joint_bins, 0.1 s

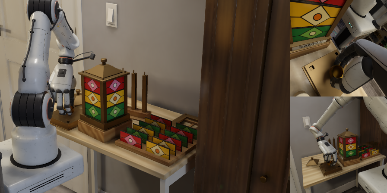R joints -40 31 96 -27 99 156, 426 300 61, 12 8 -99, -83 -54 -14, 40, tips 21 35 176, 34 96 178, 9 97 178, -15 61 79, -31 59 72. Torso joints 477. Base. Camera -649 -1172 850, 68 63 -38, 69 -73 1

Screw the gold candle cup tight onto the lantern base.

128 128 128 128 128 128 78 128 127 129 128 128 128 128 128 128 128 128 128 128 128 128 128 128 128 128
